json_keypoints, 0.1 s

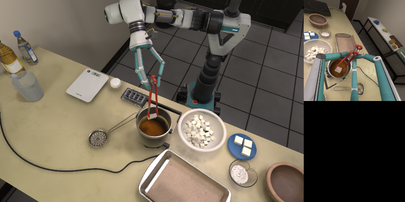R 731 -342 402, 69 38 -61, 49 -87 0, 11, tips 0 -27 198, 4 2 198, -4 3 199. Base. Camera 1233 -253 1040, -57 -9 -82, -20 98 3
{"arm": {"points": [648.0, -388.6, 475.5, 723.1, -328.7, 402.0, 738.4, -356.0, 402.0], "thumb": [0.0, -27.1, 198.2], "index": [4.1, 2.1, 197.7], "middle": [-3.7, 2.5, 198.5]}, "base": [0.0, 0.0, 0.000]}

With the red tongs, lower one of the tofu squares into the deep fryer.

{"arm": {"points": [638.7, -394.6, 476.0, 712.1, -331.6, 402.5, 730.9, -365.1, 402.5], "thumb": [0.0, -12.9, 194.7], "index": [-13.9, -7.9, 188.8], "middle": [15.7, -8.7, 189.1]}, "base": [0.0, -0.1, 0.000]}
